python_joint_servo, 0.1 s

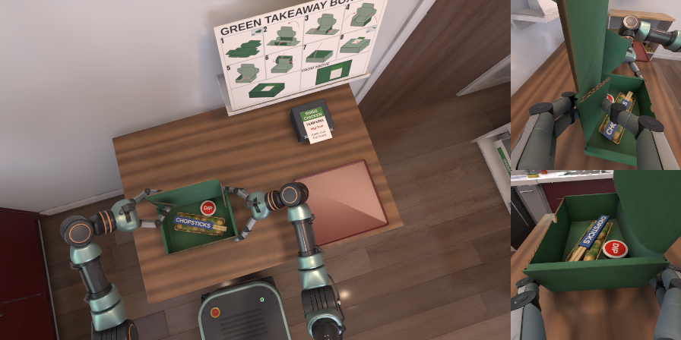R joints 20 9 76 68 -95 4, 528 -103 40, 0 86 -52, 100 0 0, 126, tips 0 -82 141, 12 85 139, -12 82 141. L joints 31 4 84 61 -96 26, 593 71 167, 13 -84 -53, -99 -16 0, 15, tips 0 15 142, 12 -17 144, -12 -18 145. Torso joints 753. Base. Camera 423 -159 1147, 20 -5 -98, -25 -97 0
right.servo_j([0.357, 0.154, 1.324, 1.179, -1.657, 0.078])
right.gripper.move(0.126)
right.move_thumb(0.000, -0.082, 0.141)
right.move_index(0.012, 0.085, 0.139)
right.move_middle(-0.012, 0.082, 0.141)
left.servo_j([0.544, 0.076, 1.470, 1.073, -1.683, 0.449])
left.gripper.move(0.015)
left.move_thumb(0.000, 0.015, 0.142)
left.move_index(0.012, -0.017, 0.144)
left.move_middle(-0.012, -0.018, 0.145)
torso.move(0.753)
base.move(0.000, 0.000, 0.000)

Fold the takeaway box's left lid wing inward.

right.servo_j([0.358, 0.152, 1.323, 1.176, -1.660, 0.075])
right.move_thumb(0.000, -0.068, 0.147)
right.move_index(0.012, 0.073, 0.145)
right.move_middle(-0.012, 0.069, 0.147)
left.servo_j([0.550, 0.072, 1.460, 1.069, -1.680, 0.446])
left.gripper.move(0.000)
left.move_thumb(0.000, 0.009, 0.141)
left.move_index(0.012, -0.012, 0.143)
left.move_middle(-0.012, -0.012, 0.144)
